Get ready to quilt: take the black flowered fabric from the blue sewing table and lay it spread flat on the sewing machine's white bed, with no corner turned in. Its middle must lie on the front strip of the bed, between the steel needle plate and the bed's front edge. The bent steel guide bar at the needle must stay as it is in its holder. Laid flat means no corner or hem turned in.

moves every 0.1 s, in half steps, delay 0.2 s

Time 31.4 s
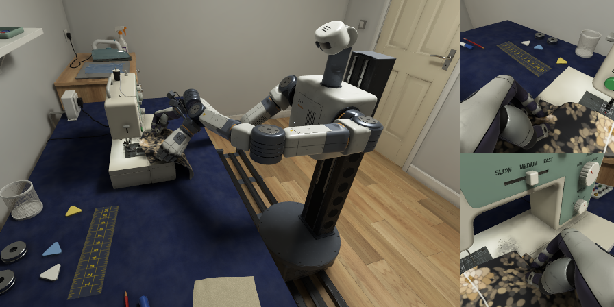C534 R422635491462579451421500562006t517530625i516560625m506543572r490540563l479539558e513652533 L438635444440579515524500597012t517475624i516441625m506456569r490459561l479461556e530593403

R489506510t497489499i499513499m500500501r500500502 L499506489t498505500i499488499m500500502r500500502l500500502
R491506510t496493499i498508499r500500502 L499506489i499492500m500501503r500500501
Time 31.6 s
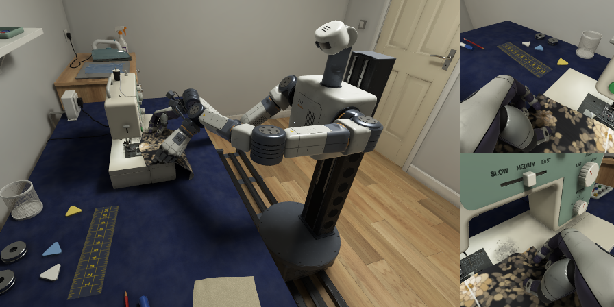C534 R421635492462579452421500562023t517521624i516574625m506544574r490540565l479539559e513652534 L438635443440579515524500597023t516480624i515428625m506456572r490460565l478461557e531593402

R492506508 L499506487t497502500l500500502
R492506508t498506500i500499501m500500499r500501500 L499506487t497497500
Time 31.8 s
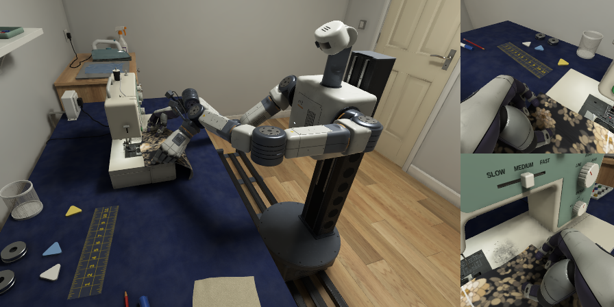C534 R421635493462579452421500562030t517516624i515578624m506544574r490540566l478539560e513652534 L438635442440579515524500597029t517483625i515422625m506456573r490460566l479461559e531593402

R489506510500500498500t499512500i501494501m500500497r500500497l501500498 L497506489t498490499i501506500m500500499r500500499l501500500
R489506512t499512500i501493501 L497506489t498488499i501509500m500500497r500500497l501500497
